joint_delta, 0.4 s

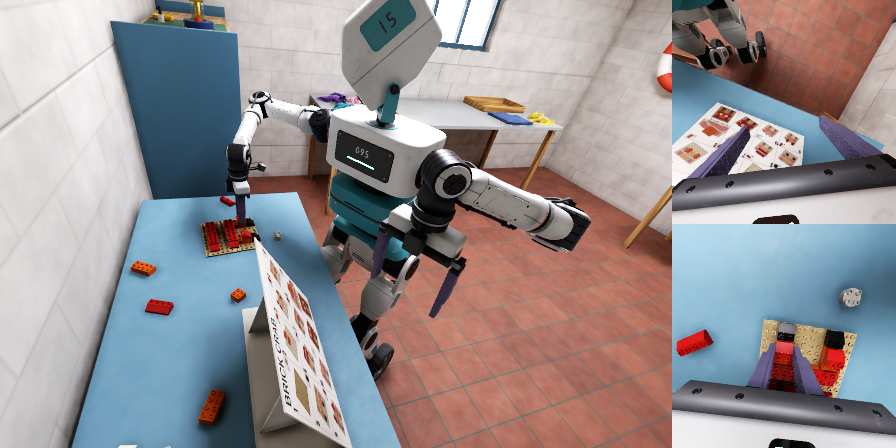R joints 59 88 -78 127 -102 75 -116, 312 -379 806, 1 0 -100, 41 91 0, 30. L joints 114 63 -89 101 -74 110 -139, 419 340 1070, 0 0 -100, 0 100 0, 128. Torso joints 332. Base. Camera 884 491 1533, -66 -48 -58, -66 74 12

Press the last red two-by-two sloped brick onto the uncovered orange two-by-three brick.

R500502502504500502503512 L501500501499501501500500 B500500500
